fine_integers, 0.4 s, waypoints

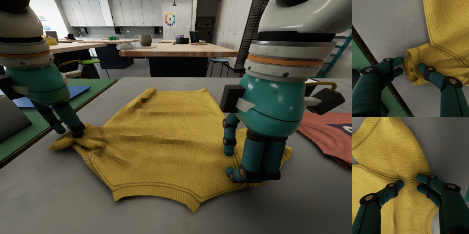R 320 -102 17, 0 1 -100, -100 1 0, 24, tips 0 -21 145, 12 20 146, -12 20 146. L 392 238 21, 8 15 -99, -50 -85 -17, 27, tips 0 23 145, 12 -21 146, -12 -21 146. Base. Head 0 35. Camera 192 0 198, 82 0 -57, 0 -100 0
31954,-10231,1748,-22131,22278,92,2387,0,-2098,14503,1151,1990,14580,-1151,2008,14617,39247,23807,2111,-28710,7888,-623,2675,0,2272,14466,1152,-2084,14635,-1151,-2143,14630,0,0,0,8,6106

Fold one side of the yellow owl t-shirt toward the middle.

31955,-10921,1451,-22148,22340,63,2528,0,-2175,14540,1151,2013,14602,-1152,2017,14601,38972,25165,2005,-28677,7881,-608,3563,0,2818,14592,1152,-2483,14635,-1152,-2542,14630,4,-12,0,15,6110
